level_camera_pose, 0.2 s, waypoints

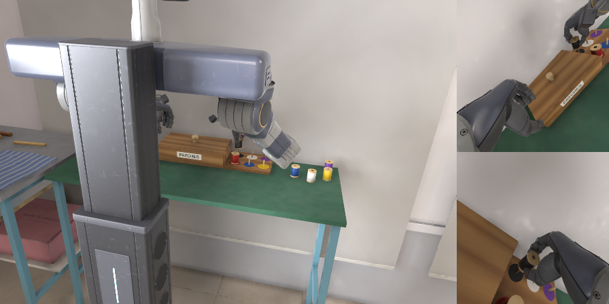R 67 544 1376, 7 95 30, 22 -31 93, 28, tips 15 25 124, 24 68 126, 7 68 125, -10 42 56, -22 41 51. L -248 469 1307, 3 99 10, -47 10 -88, 45, tips 15 -16 125, 20 -77 125, 4 -76 125, -12 -77 121, -27 -79 109. Base. Camera 631, 1 40 92, 100 -4 0
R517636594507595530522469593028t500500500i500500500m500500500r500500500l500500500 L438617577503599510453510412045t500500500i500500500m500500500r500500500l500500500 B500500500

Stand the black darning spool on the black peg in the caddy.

R517636594505596528523471593014t501508499i499495499m500497500r500499500l501499500 Ll500501500
